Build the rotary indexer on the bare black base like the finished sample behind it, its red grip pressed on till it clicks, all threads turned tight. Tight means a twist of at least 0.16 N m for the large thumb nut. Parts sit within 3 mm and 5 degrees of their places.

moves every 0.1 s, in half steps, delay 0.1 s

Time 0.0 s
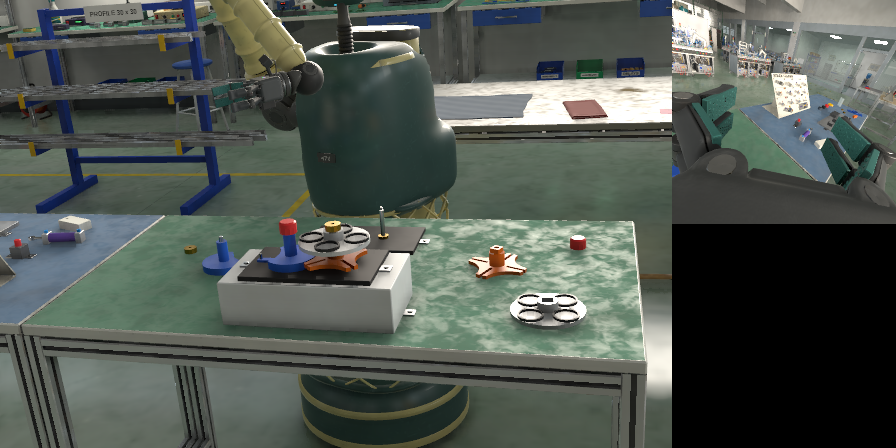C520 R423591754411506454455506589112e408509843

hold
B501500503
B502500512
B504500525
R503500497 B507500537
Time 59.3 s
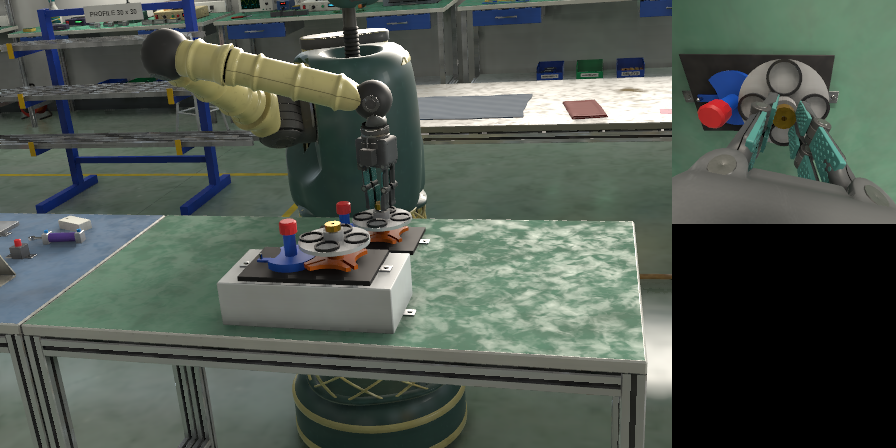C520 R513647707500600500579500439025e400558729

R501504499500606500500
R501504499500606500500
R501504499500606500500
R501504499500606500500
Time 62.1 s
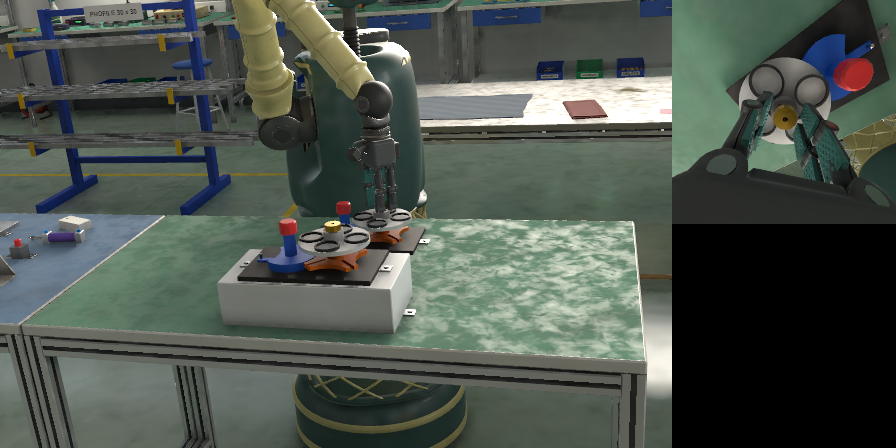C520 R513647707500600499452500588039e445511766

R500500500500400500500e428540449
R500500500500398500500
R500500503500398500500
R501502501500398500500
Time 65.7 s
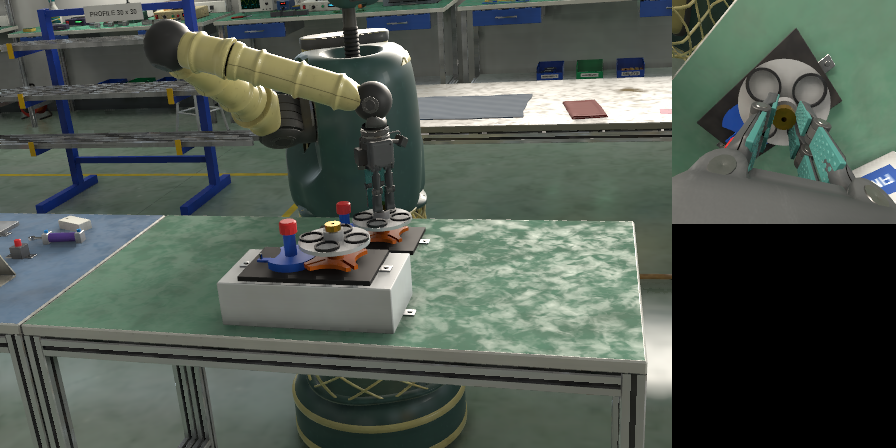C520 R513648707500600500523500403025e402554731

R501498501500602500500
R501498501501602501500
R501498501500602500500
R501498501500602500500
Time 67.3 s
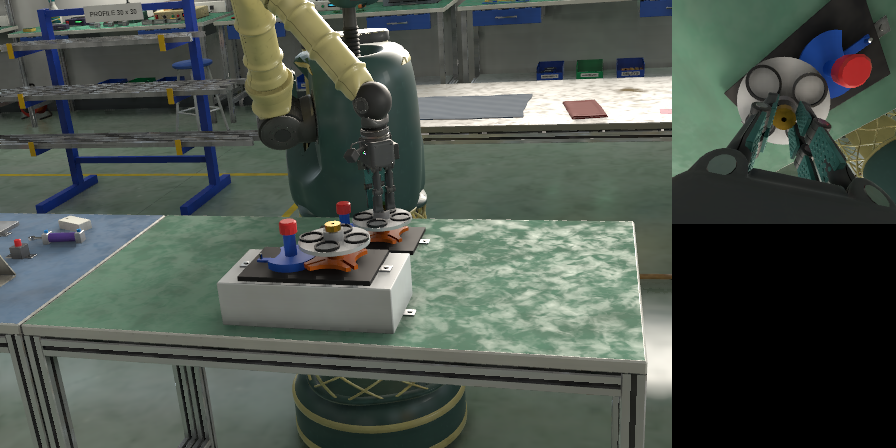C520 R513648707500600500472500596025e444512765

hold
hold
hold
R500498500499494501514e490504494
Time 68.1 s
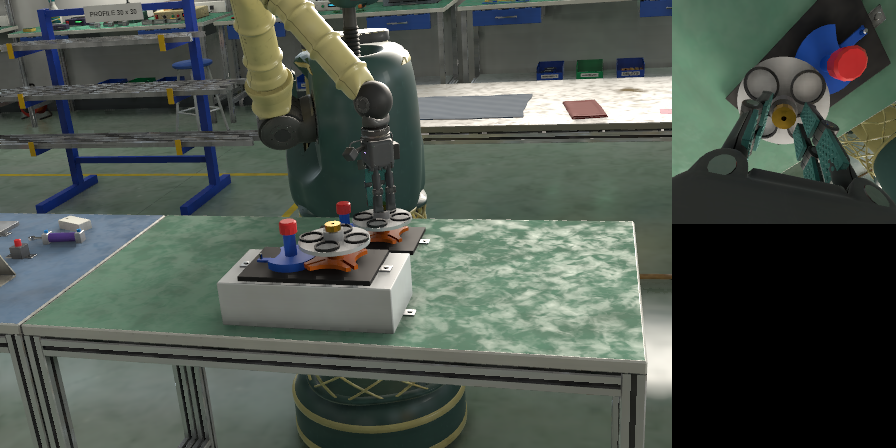C520 R513648707500600500466500594039e443512765

R500500500500406500500
R500500500500400500500
R500502500500398500500e438548453
R501502501500398500500
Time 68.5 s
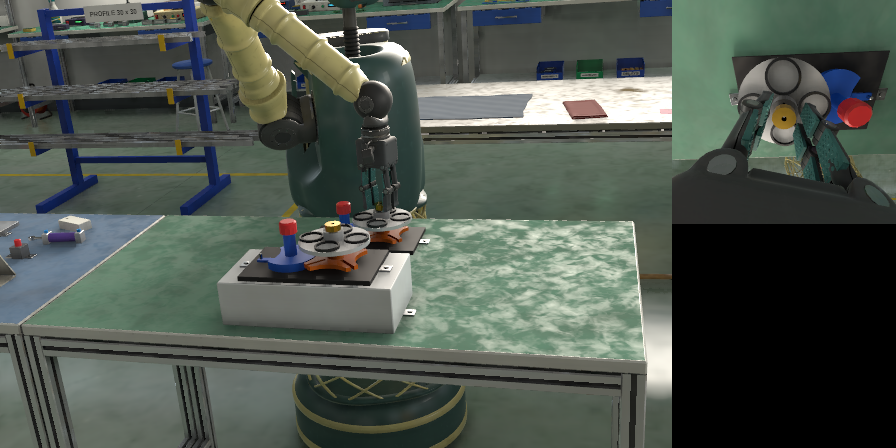C520 R513648707500600499412500548039e427521754

R501500501500398500500
R500500500500400500500
R500500500501400501500
R501500501501398501500
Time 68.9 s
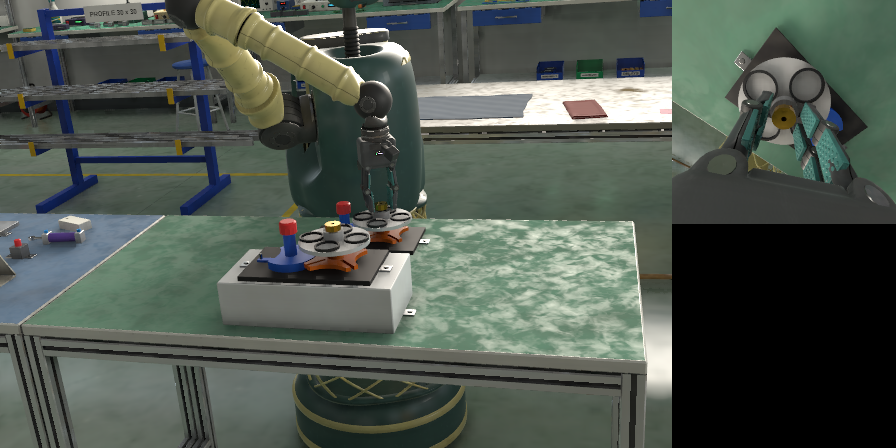C520 R513648707500600499404500473039e415533744

R501500501500398500500
R500502500500398500500
R500502500501398499500
R501500501501398499500
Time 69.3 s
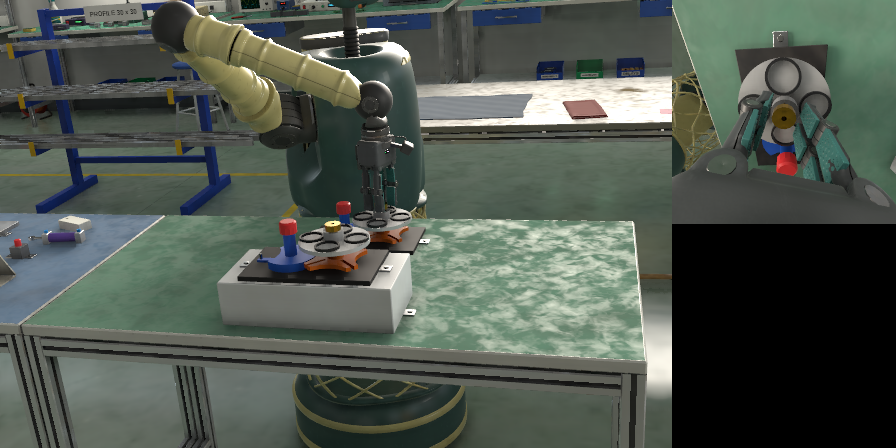C520 R513648707499600499450499413039e407544736

R501500501500398500500
R501500501500398500500
R501500501500398500500
R500500500500398500500
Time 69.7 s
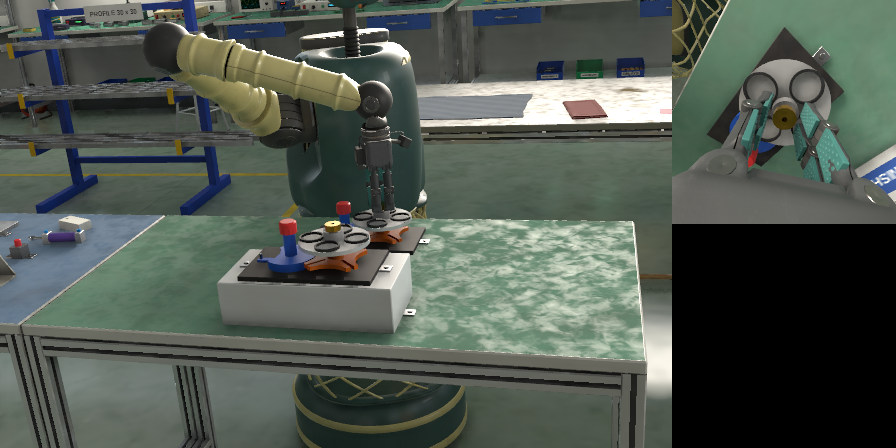C520 R513648707500600500525500403039e401555731

R500500500500398500500
R501502501500398500500
R501502501500398500500
R500500500500398500500
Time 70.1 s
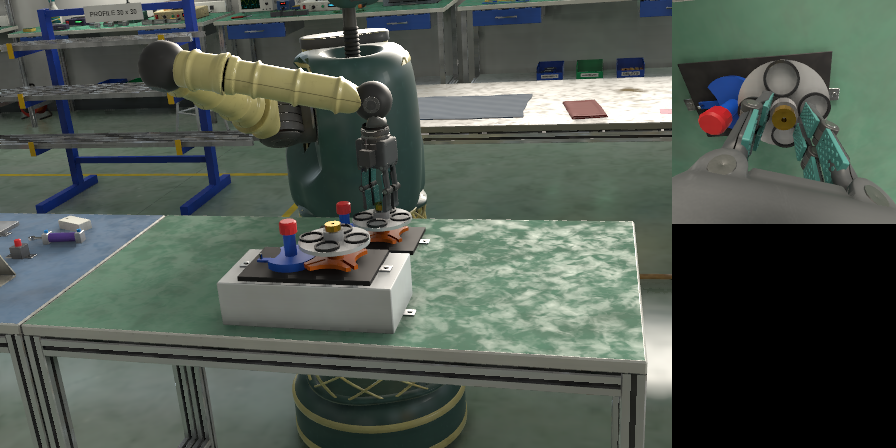C520 R513648707500600500586500449039e398564726

R500498500500398500500
R501500501500422500500
R501502501500464500500
R500500500499490501500
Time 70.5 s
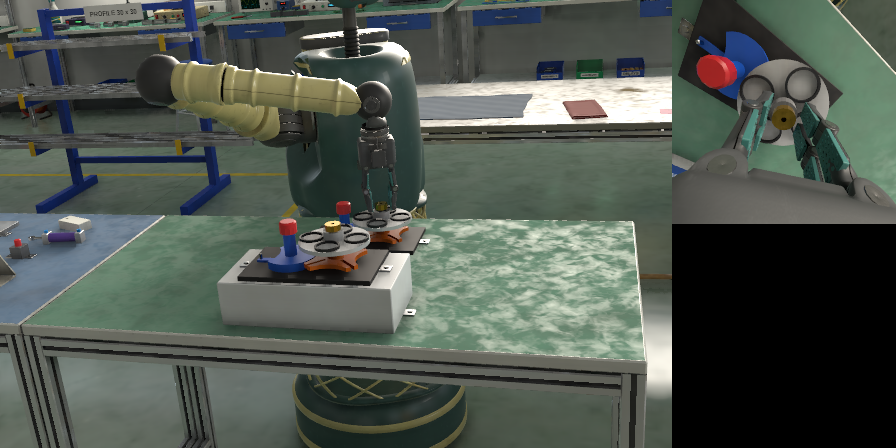C520 R513648707500600500599500511039e396572723

hold
hold
R501500501500508500461
R501500501500520500500
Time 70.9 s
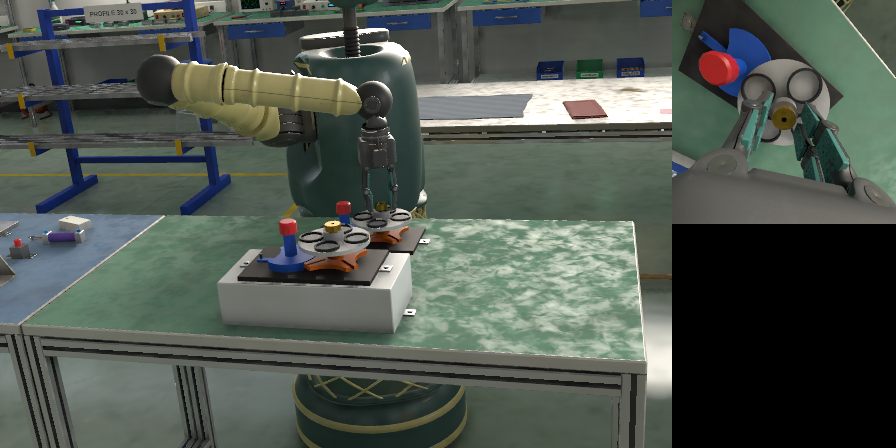C520 R513648707499600499599501511039e396571723

R501500501500552500500
R501500501500584500500
R501500501500600500500
R501500501500602500500
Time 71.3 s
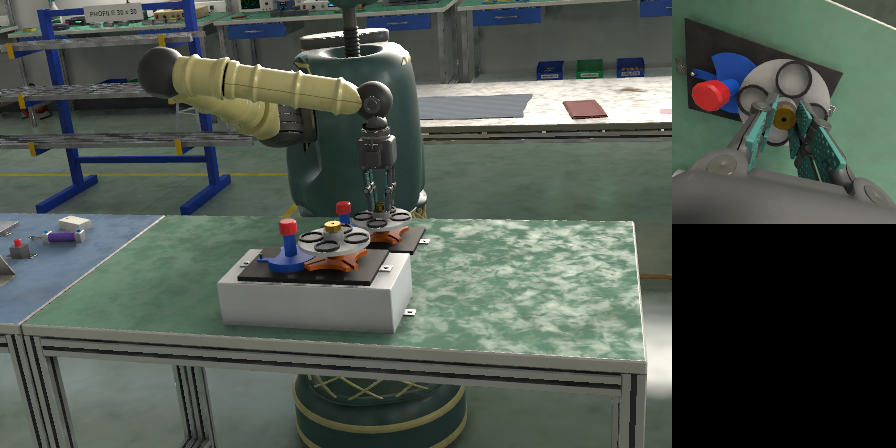C520 R513648707499600499590500455025e398565726

R501500501500600500500
R500500500500600500500
R500500500500602500500
R500500500500602500500
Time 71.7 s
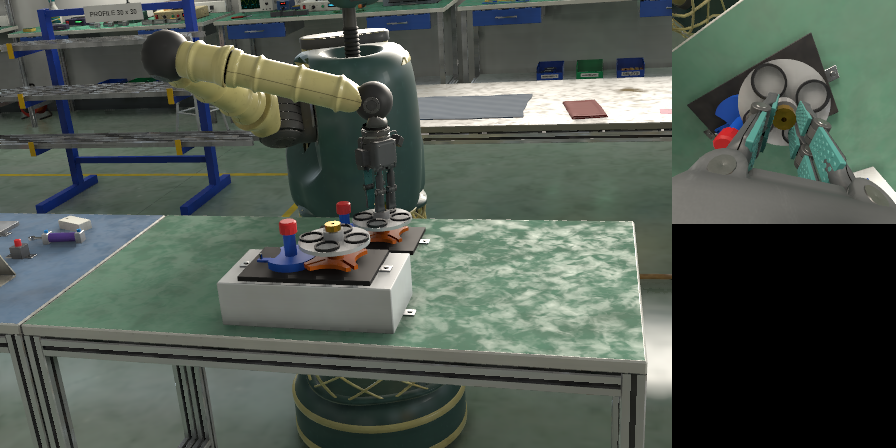C520 R513648707499600500542500409025e400559729

R501500501500602500500
R501500501500602500500
R501500501500602500500
R500500503500602500500
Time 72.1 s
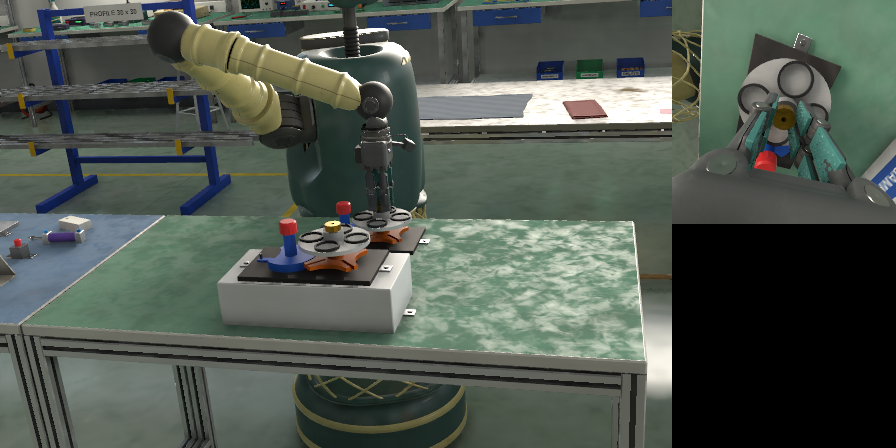C520 R513648707499600500467500406025e404549733

R500500503500602500500
R500500503500600500500
R501500501500600500500
R501500501500602500500
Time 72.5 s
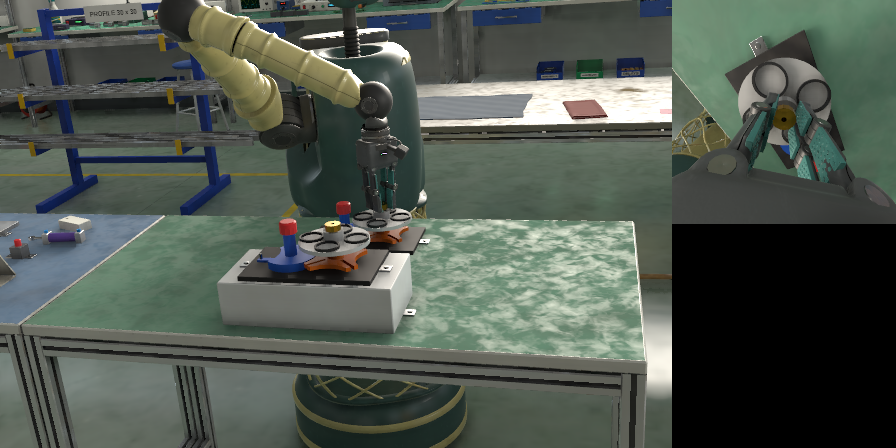C520 R513648707500600500410500455025e410539740

R501500501500602500500
R501500501500602500500
R501500501500602500500
R501500501500602500500e565444550
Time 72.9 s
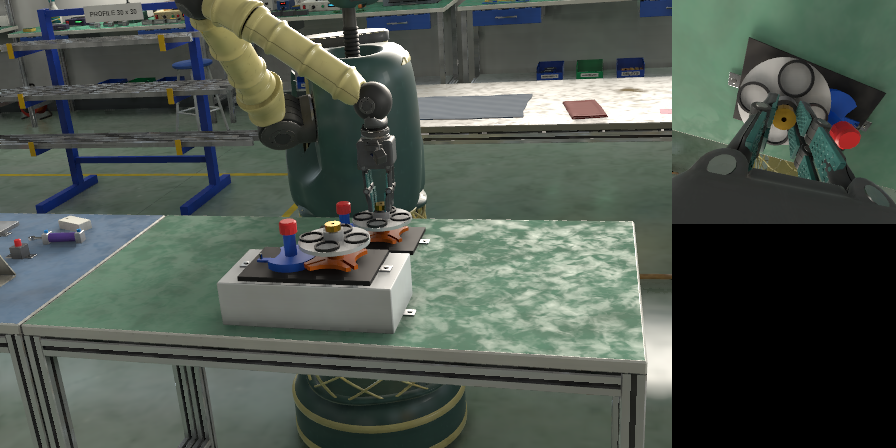C520 R513648707500600500408500540025e423525750

R501500501500600500500
R501500501499600501500
R501500501499602501500
R501498501499594501500
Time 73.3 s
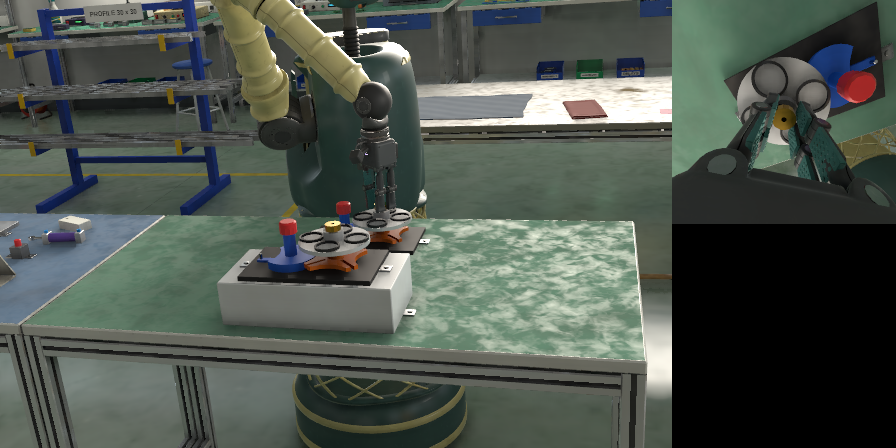C520 R513648707500600500454500589025e434517759

R500498500499558501500
hold
R500498500500502500500
hold
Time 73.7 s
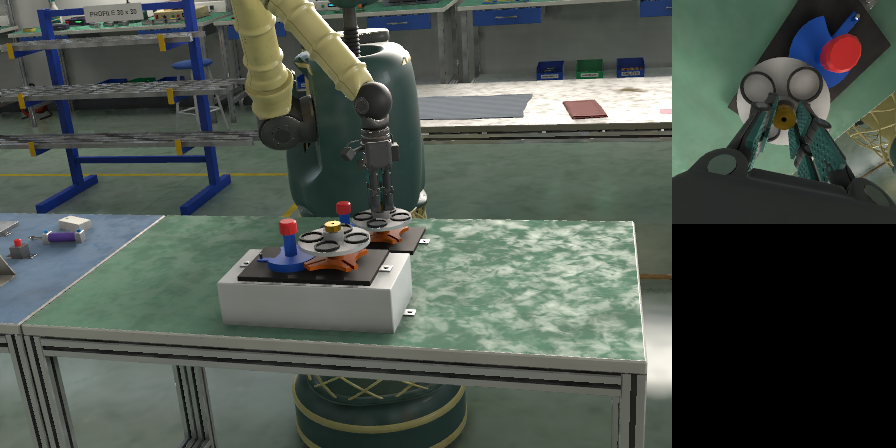C520 R513648707500600500488500599025e443512765

R501498501500498500514
R501498501500494500500
R500500500500484500500e472514480
R500500500500456500500e441530458
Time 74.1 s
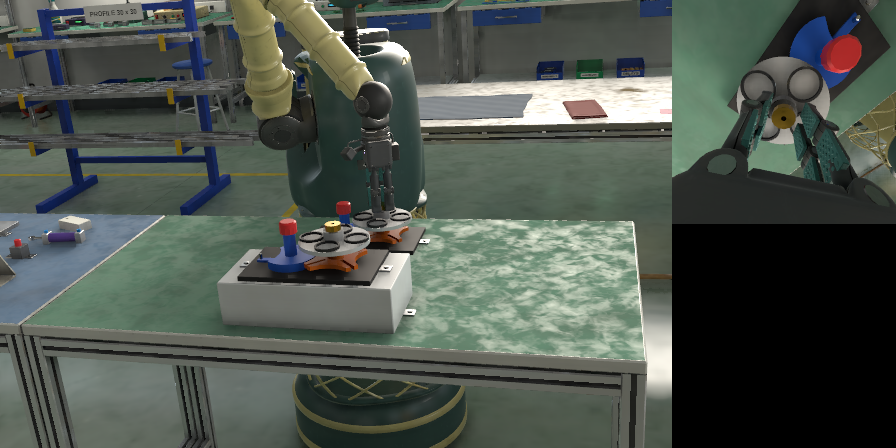C520 R513648707500600500484500599039e443512765

R499502499500432500500
R500502500500416500500
R503500503500404500500
R501500501500400500500
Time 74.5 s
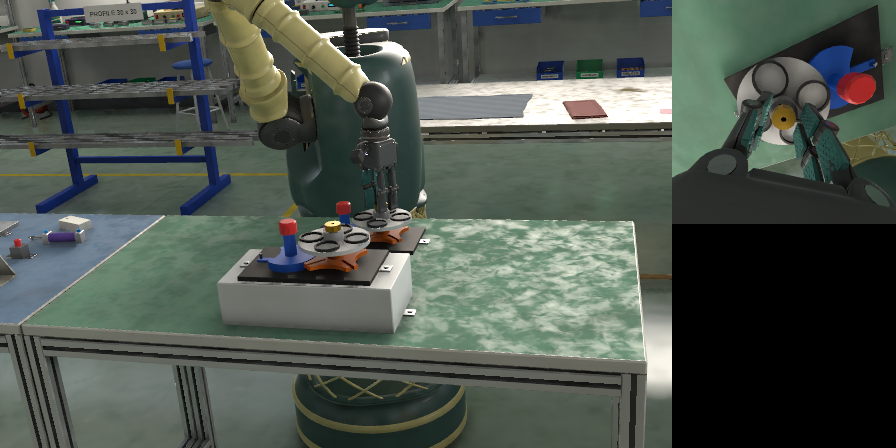C520 R513648707500600500436500576039e430519756

R499500499500400500500
R500500500500398500500
R501500501500398500500
R501502501500398500500
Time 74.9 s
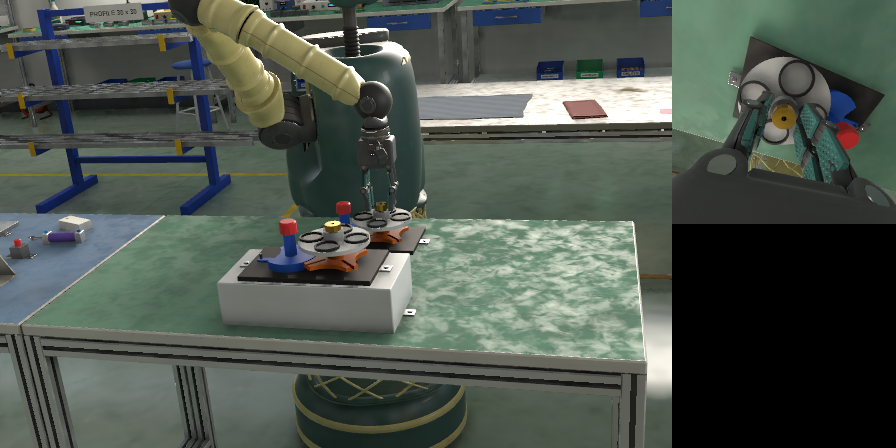C520 R513648707500600500400500510039e417531746

R500502500500398500500
R500500500500398500500
R501500501500398500500
R501500501500398500500
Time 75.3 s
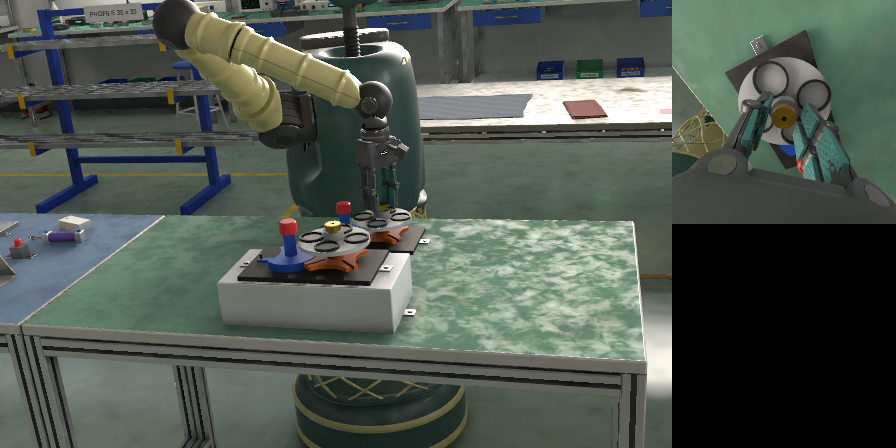C520 R513648707500600499422499437039e408543737

R500500500500400500500
R500500500500400500500
R500500500500398500500
R501502501501398501500
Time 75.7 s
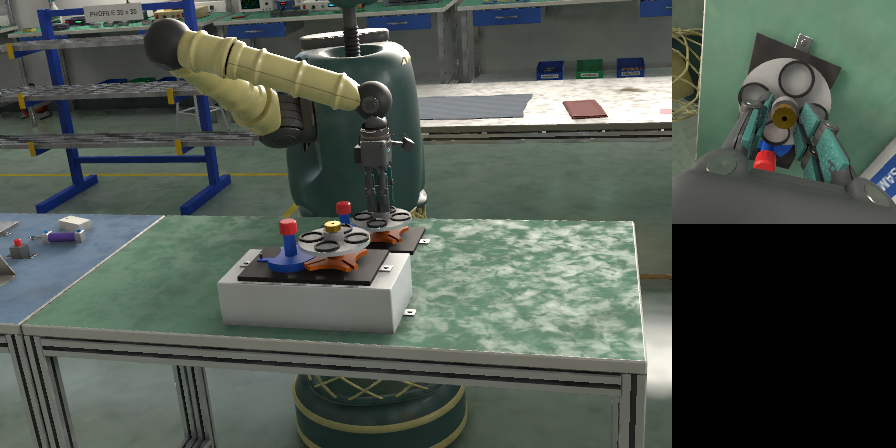C520 R513648707500600499488499401039e402553732

R501502501501398501500
R501500501500398500500
R500500500500398500500
R500500500500398500500
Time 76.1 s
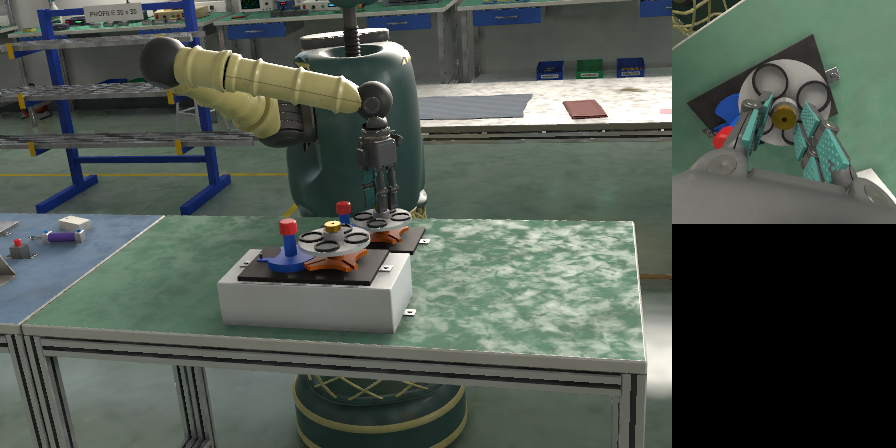C520 R513648707500600500561500421039e399562727

R501500499500398500500
R501500501500398500500
R501500501500398500500
R501500501500422500500
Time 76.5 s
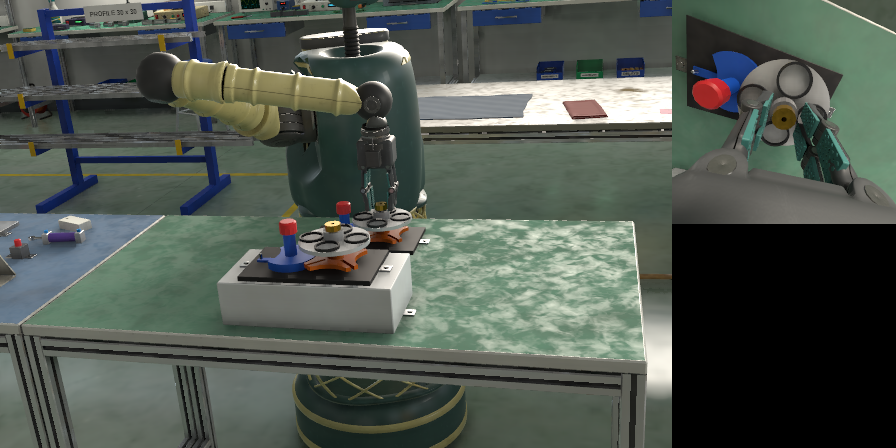C520 R513648707500600500599500487039e396570724

R500500500500464500500
hold
hold
R501500501500506500461
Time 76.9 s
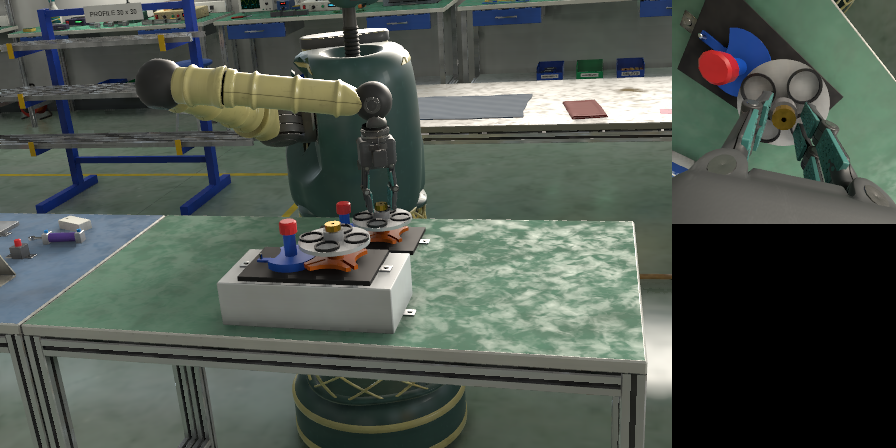C520 R513648707500600500599500512039e396573722

R501500501500520500500
R500500500500552500500
R501500501500584500500
R501500501500600500500
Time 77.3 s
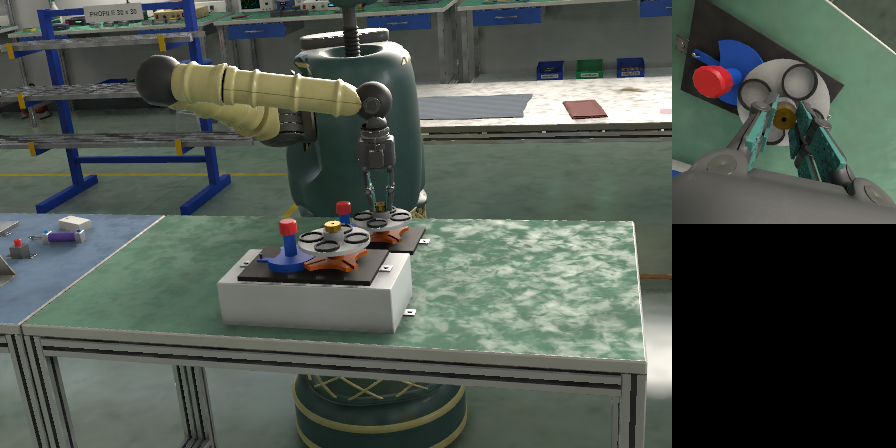C520 R513648707500600500599500485025e396571723

R501500501500602500500
R501500501500602500500
R501500501500602500500e511468515
R501500501500602500500
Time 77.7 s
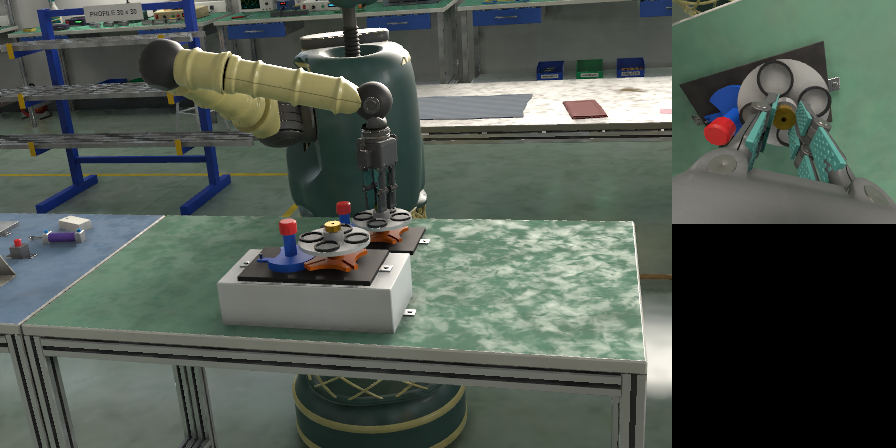C520 R513648707500600499552500415025e399562727

R500500500500602500500
R501500501500602500500
R501500501500602500500
R501500501500602500500
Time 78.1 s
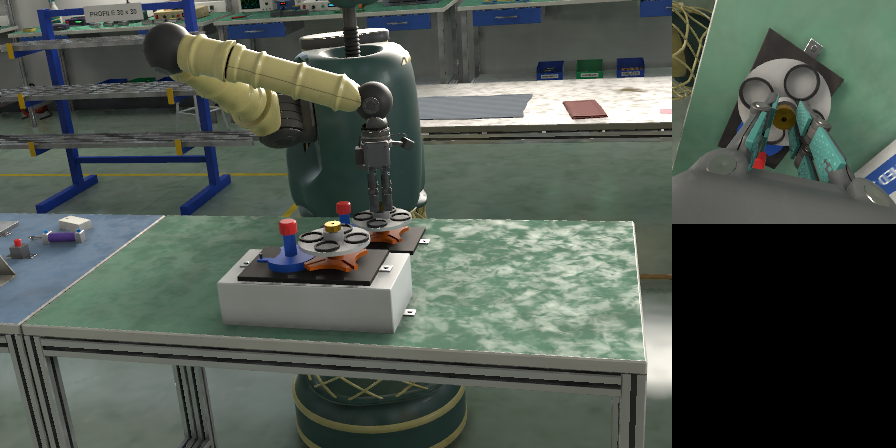C520 R513648707500600499478499403025e402553732

R500500503500602500500
R500500503500602500500
R501500501500602500500
R501500501500602500500
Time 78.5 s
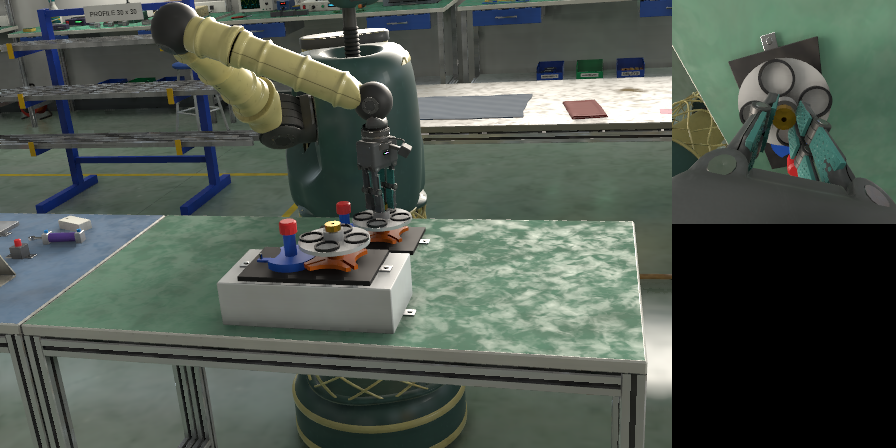C520 R513648707500600499421499438025e406545736

R501500501500602500500
R501500501500602500500
R501500501500602500500
R501500501500602500500
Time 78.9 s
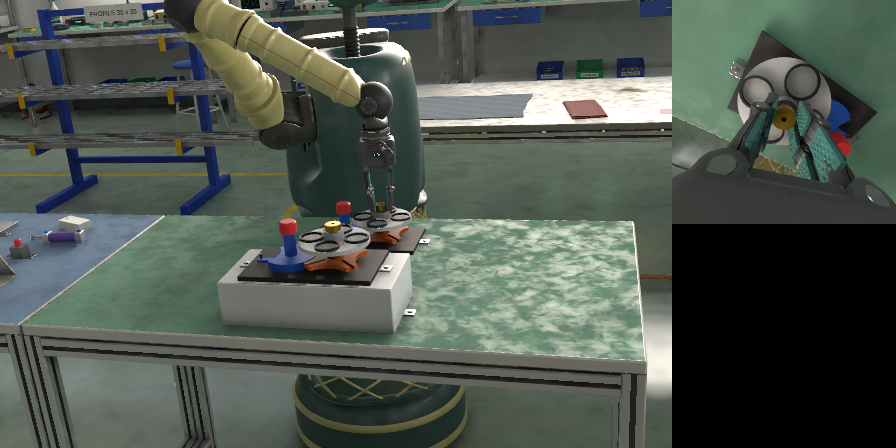C520 R513648707499600500401500511025e414534743

R501500501500602500500
R501500501500602500500
R501500501500602500500
R501500501500600500500
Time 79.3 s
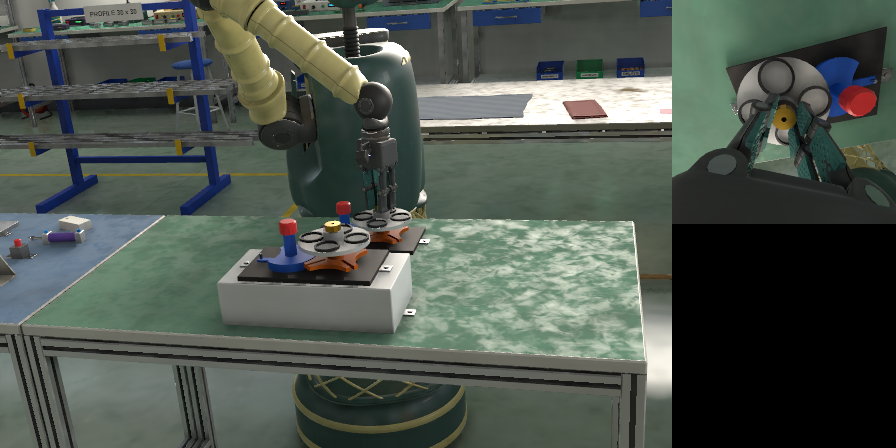C520 R513648707500600500437500577025e425523752

R501500501499594501500
R501498501499560501500
hold
hold
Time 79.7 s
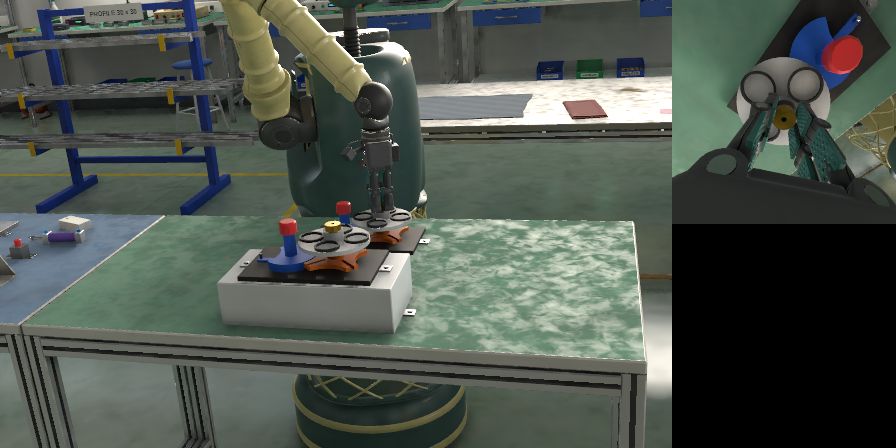C520 R513648707500600500487500599025e437515761

R500498500500500500500
R500498500500498500514
R501498501500492500500
R501500501500482500500e473514482
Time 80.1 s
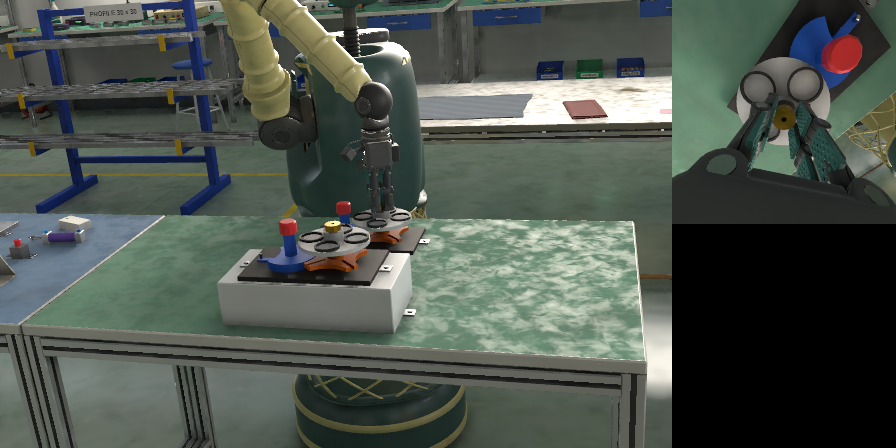C520 R513648707500600500484500599025e437515760

R501500501500458500500e445532462
R500500500500432500500
R499500499500416500500
R501500501500406500500
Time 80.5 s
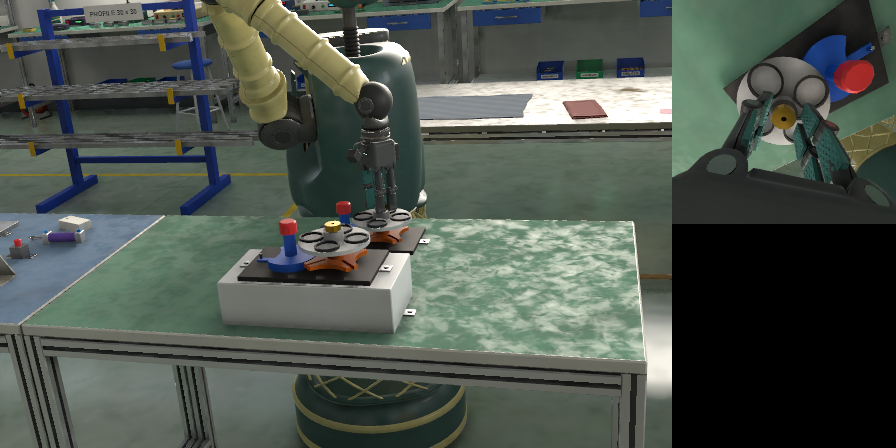C520 R513648707500600500449500586039e428521754

R501500501500400500500
R500500500500398500500
R500500500500398500500
R501500501500398500500
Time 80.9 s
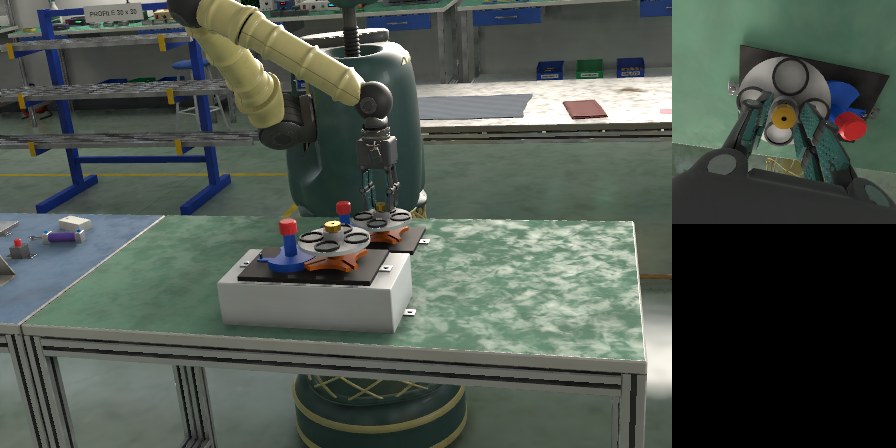C520 R513648707500600499404500528039e416532745

R500502500500398500500
R500502500500398500500
R500500500501400501500
R501500501501398501500
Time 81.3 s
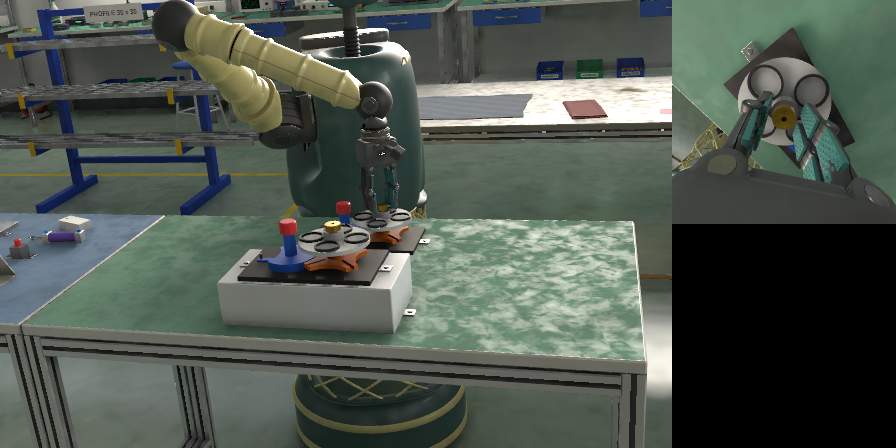C520 R513648707500600499412499453039e407543737

R501500501500398500500
R500502500500398500500
R500500500500398500500
R500500500500398500500
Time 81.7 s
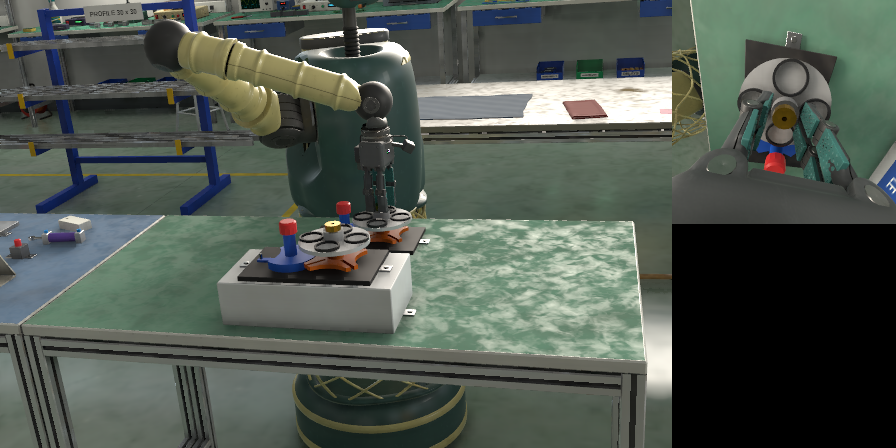C520 R513648707499600499470499405039e402554731

R501500501500398500500
R501502501500398500500
R501502501501398501500
R500500500501398501500
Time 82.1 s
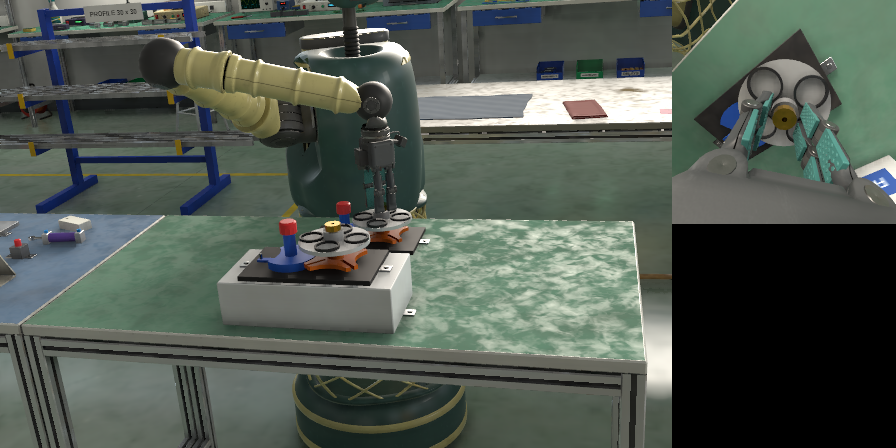C520 R513648707500600499545499411039e398563727

R500500500500398500500
R500500500500398500500
R500500500500398500500
R501500501500398500500
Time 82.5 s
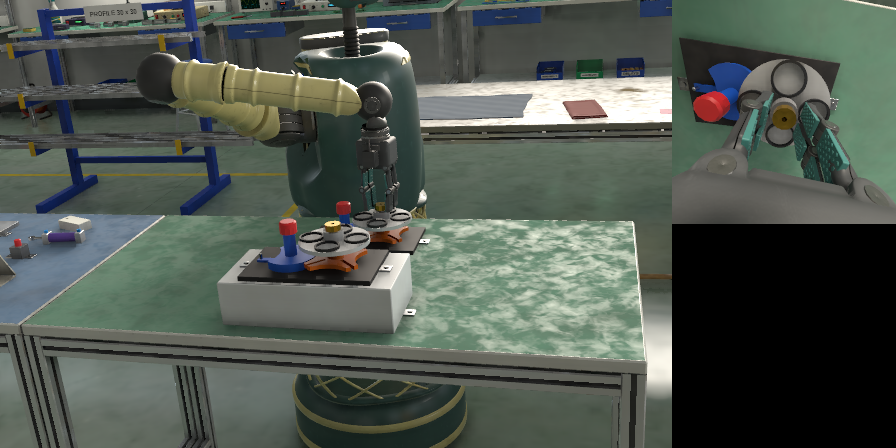C520 R513648707500600500597500477039e396572723

R501500501500420500500
R500500500500462500500
R500500500
hold
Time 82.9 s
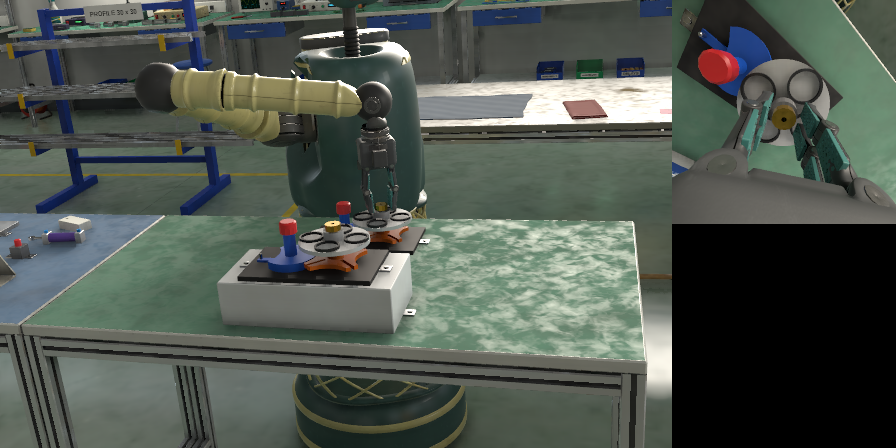C520 R513648707500600500599500514039e395575722

hold
R500500500500508500461
R501500501500520500500e500500500
R501500501500552500500
R501500501500584500500
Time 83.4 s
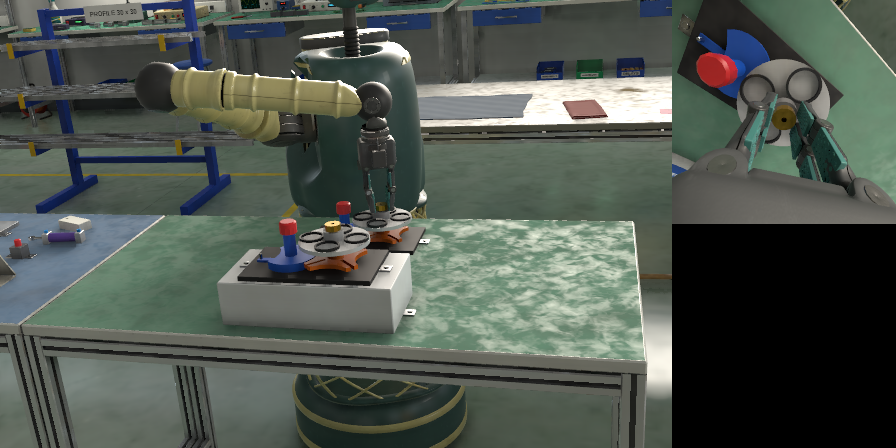C520 R513648707500600499600500507026e395575722

R501500501500600500500
R501500501500602500500
R501500501501602501500
R501500501500602500500e509468514
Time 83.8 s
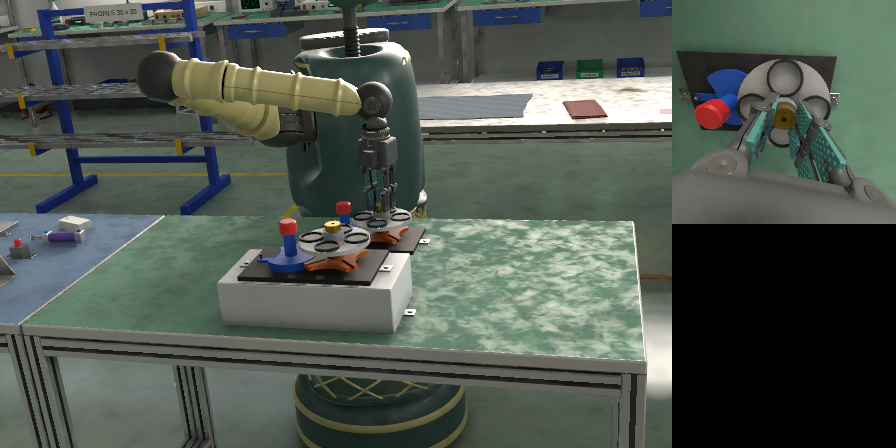C520 R513648707500600499575500434025e398566725

R501500501500602500500
R500500500500602500500
R500500503500602500500
R501500501500602500500
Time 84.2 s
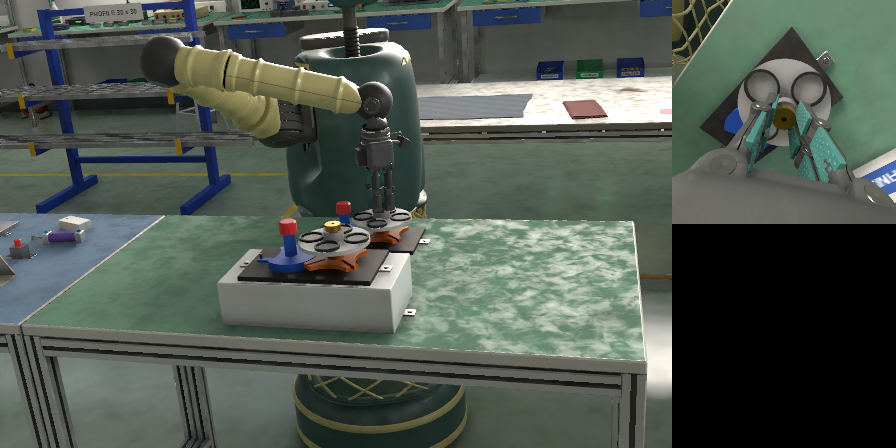C520 R513648707500600499517499401025e399561728

R501500501500602500500
R501500501500602500500
R500500503500602500500
R500500503500602500500
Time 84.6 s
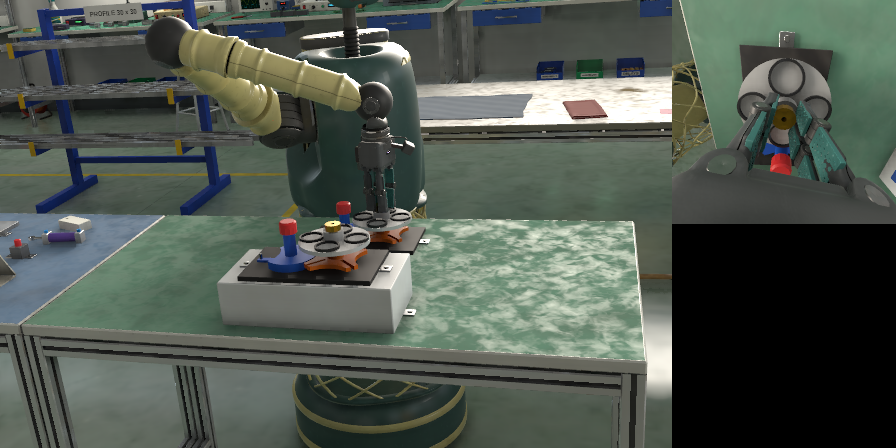C520 R513648707499600499443499418025e403551733

R500500503500602500500
R501500501500602500500
R501500501500602500500
R501500501500602500500
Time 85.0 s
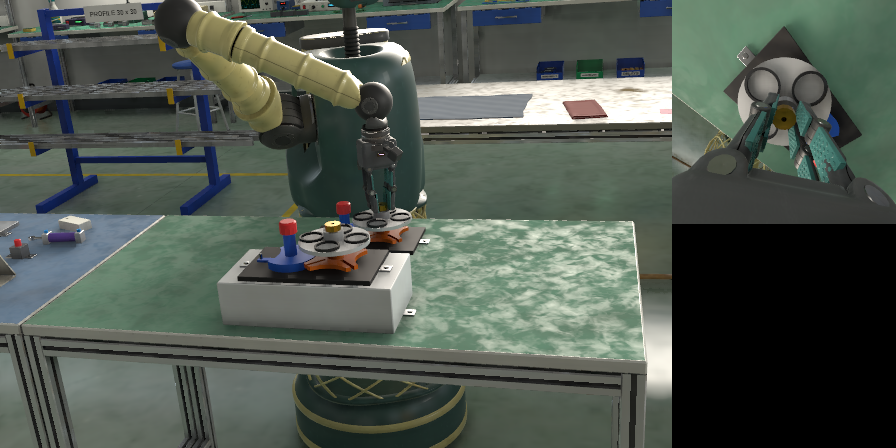C520 R513648707500600500402499481025e409540739

R501500501500602500500
R501500501500602500500
R501500501500604500500
R501500501500602500500
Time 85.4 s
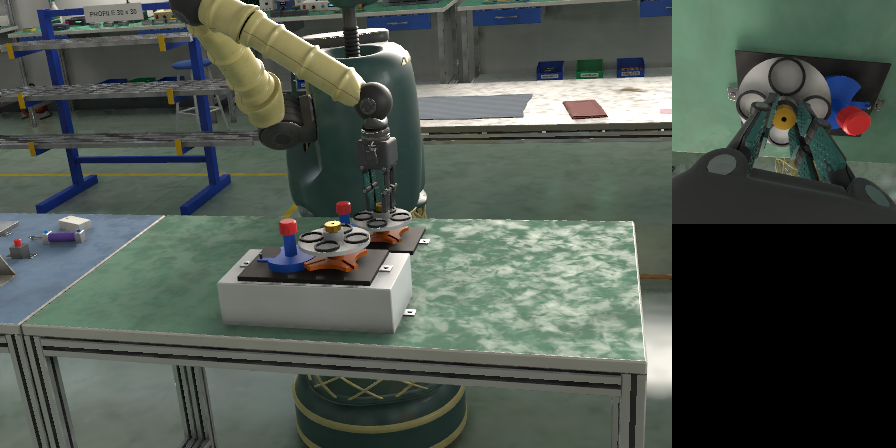C520 R513648707500600500417500555025e419529747

R501500501500602500500
R501500501499594501500
R501500501499558501500
R500500500500520500500
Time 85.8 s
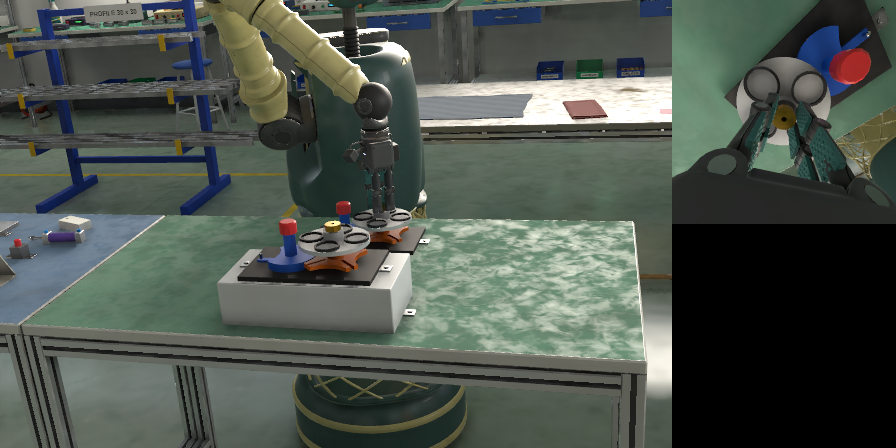C520 R513648707500600500478500597025e431519756

hold
hold
R501500501500492500514
R501500501500480500500
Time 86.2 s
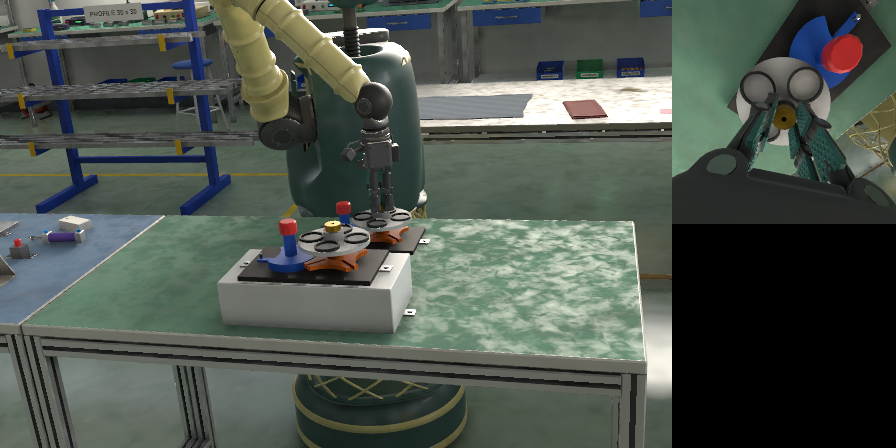C520 R513648707500600500487500599025e433518758

R500500500500448500500
R500500500500414500500
R500500500500400500500
R500500500500398500500
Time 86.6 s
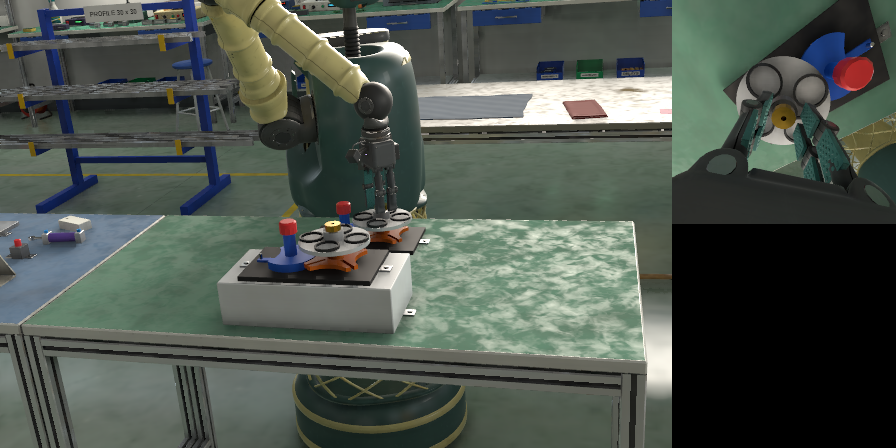C520 R513648707500600500451500587039e426523752

R501500501500400500500
R500500500500400500500
R500500500500398500500
R500500500500398500500
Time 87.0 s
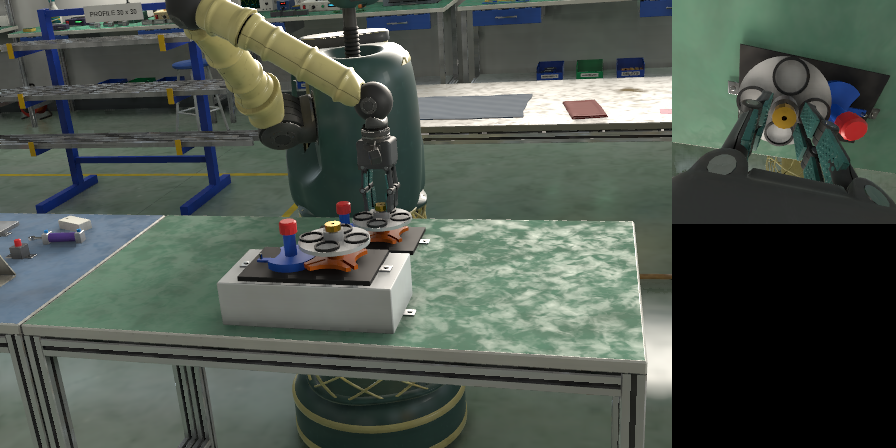C520 R513648707500600500404500528039e414534743

R501500501500398500500
R501502501500400500500
R500502500500400500500
R500500500500398500500
